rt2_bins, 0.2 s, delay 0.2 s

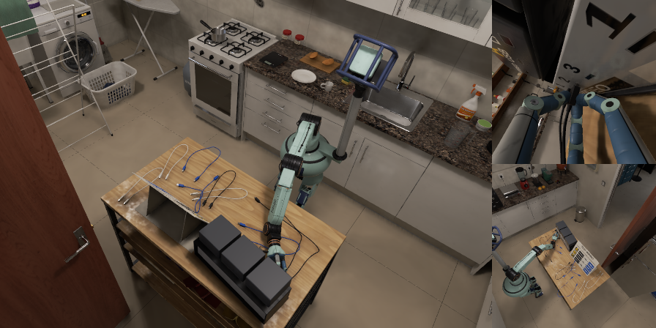R 767 363 55, 73 68 -2, -7 4 -100, 5, tips 0 -14 146, 6 6 144, -4 7 143. Base. Camera 1502 632 1574, -57 -40 -72, -62 78 6

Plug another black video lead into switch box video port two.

0 128 128 128 128 128 128 227 128 128 128 128 128 128 128 128 128 128 128 128
